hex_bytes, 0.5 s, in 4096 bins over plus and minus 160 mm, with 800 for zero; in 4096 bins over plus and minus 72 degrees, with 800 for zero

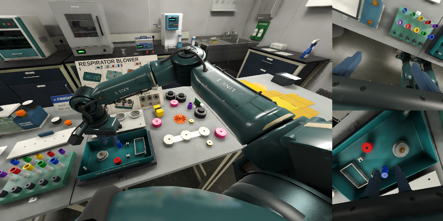R -228 392 257, -1 100 0, -100 -1 3, 32. L -531 210 41, 0 100 0, 90 0 43, 110. Base. Head -26 41. Camera 475, 0 66 75, 100 0 0

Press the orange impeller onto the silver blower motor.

4AA3547F77FF7FC7B6B65800800800800800800000800800800800800
